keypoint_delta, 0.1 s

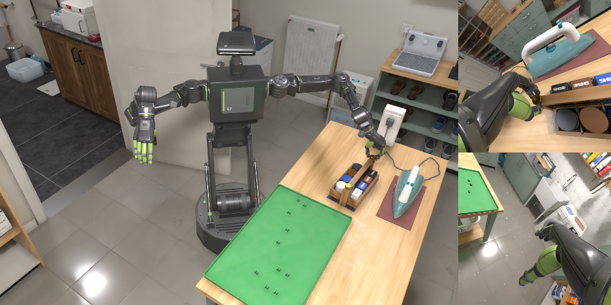R -297 905 1085, 0 100 0, -4 0 -100, 96, tips 15 -12 123, 21 106 124, 4 106 125, -13 107 122, -28 104 102. L 693 1129 1330, -1 100 0, -94 -1 33, 20, tips 16 -30 124, 24 -65 126, 6 -64 125, -10 -41 62, -22 -40 56. Base. Camera 1256, 0 64 77, 100 0 0

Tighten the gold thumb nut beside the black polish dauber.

R500500500t500500500 L500499502520500499481499493t498495499i499504499m500502499r500499497l500499499 B500500500
